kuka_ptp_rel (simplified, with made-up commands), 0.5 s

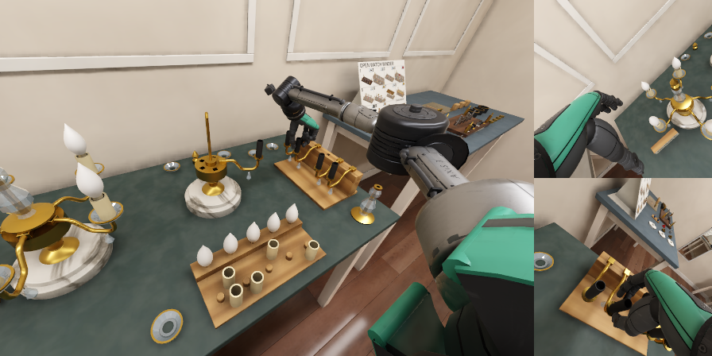R joints 98 49 -95 51 57 -87 94, 614 -543 145, 1 1 -100, 1 -100 -1, 27, tips 15 27 124, 24 69 125, 6 68 125, -10 40 66, -21 39 60. L joints 104 54 -44 84 77 -104 12, 536 327 465, -1 0 -100, -98 21 1, 96, tips 15 12 123, 21 -106 124, 4 -106 125, -13 -107 122, -28 -104 102. Torso joints 216. Base. Head -34 32. Camera 144 -51 517, 61 -48 -63, -56 -83 9

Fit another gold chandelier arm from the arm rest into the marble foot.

R: PTP_REL {A1 -0.15, A2 -0.52, A3 0.07, A4 -0.72, A5 0.00, A6 0.15, A7 -0.14}
R: GRIP(19.0)
R: SET_thumb({thumb_x -0.1, thumb_y 5.0, thumb_z -0.2})
R: SET_index({index_x 0.0, index_y -4.7, index_z 0.0})
R: SET_middle({middle_x -0.1, middle_y -3.1, middle_z -0.5})
L: PTP_REL {A1 0.00, A2 -0.04, A3 -0.02, A4 -0.06, A5 -0.03, A6 0.01, A7 -0.02}
